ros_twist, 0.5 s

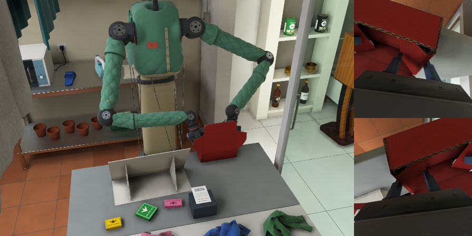R 647 162 832, 58 22 -78, -7 97 21, 55. L 647 344 834, 58 -21 -79, 7 98 -21, 55. Base. Camera 2221 -292 2138, -82 16 -55, 20 98 -2

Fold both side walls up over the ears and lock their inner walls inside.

right_twist: {linear: {x: 0.001, y: 0.003, z: -0.015}, angular: {x: -0.11, y: -0.08, z: -0.05}}
right_gripper: {position: 0.055}
left_twist: {linear: {x: 0.002, y: -0.002, z: -0.014}, angular: {x: 0.11, y: -0.08, z: 0.05}}
left_gripper: {position: 0.055}
cmd_vel: {linear: {x: 0.000, y: 0.000}, angular: {z: 0.000}}
